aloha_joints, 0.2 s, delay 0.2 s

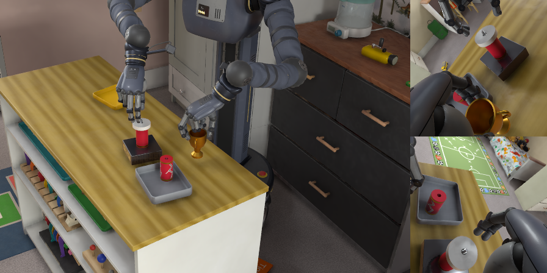R joints 88 -2 -88 49 -111 56 -146, 699 103 146, 0 5 -100, 92 39 2, 61, tips 15 8 125, 24 84 125, 6 85 125, -10 41 62, -21 39 57. L joints 57 37 -32 70 72 -81 -35, 654 285 113, 0 0 -100, -66 75 0, 46, tips 15 -18 124, 24 -79 125, 6 -79 125, -10 -42 56, -22 -42 51. Torso joints 624. Camera 1821 978 960, -73 -42 -53, -52 85 4
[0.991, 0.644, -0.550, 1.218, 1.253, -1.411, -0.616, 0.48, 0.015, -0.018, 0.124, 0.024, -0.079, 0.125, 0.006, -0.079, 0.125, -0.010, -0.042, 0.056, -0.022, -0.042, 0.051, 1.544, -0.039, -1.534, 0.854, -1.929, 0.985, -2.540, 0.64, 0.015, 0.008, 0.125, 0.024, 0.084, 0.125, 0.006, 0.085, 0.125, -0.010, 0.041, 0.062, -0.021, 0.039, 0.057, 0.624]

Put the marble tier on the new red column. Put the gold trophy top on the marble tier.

[1.041, 0.616, -0.591, 1.355, 1.082, -1.406, -0.210, 0.32, 0.017, -0.039, 0.120, 0.023, -0.068, 0.124, 0.006, -0.069, 0.123, -0.011, -0.043, 0.056, -0.021, -0.041, 0.052, 1.487, 0.223, -1.502, 1.174, -2.020, 0.885, -2.220, 0.62, 0.015, 0.009, 0.125, 0.024, 0.082, 0.125, 0.006, 0.083, 0.125, -0.010, 0.040, 0.066, -0.021, 0.039, 0.059, 0.624]
